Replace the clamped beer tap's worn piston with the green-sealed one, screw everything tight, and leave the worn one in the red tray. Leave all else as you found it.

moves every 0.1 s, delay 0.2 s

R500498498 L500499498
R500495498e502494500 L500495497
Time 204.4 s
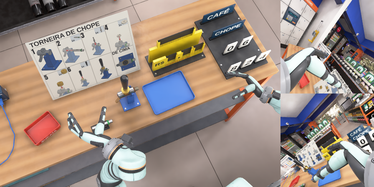C570 R584778356401511488490511599080t513490603i518589604m503590605e671808288 L459725313479510597598502521080t513510603i518411604m503411605e471792272

R500488498e505482499 L500488496e510493500
R500480497501500500500e506471498 L501480495501500500500e516487499
R501474497e506466499 L501474495e515481497
R500472497e505465500 L500472496e512478496
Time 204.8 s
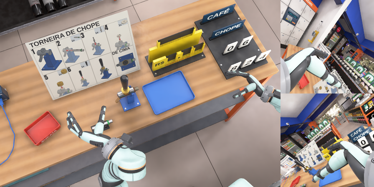C570 R584773356401511488489511599080t513490603i518589604m503590605e673801288 L459720313479510597598502521080t513510603i518411604m503411605e475789272

R499473498e504466501 L499474498e509478495
R499478499e503471500 L499479500e506482493
R499480500e502474499 L499481500e505483493
R499479500e502472500 L499480500e505482494
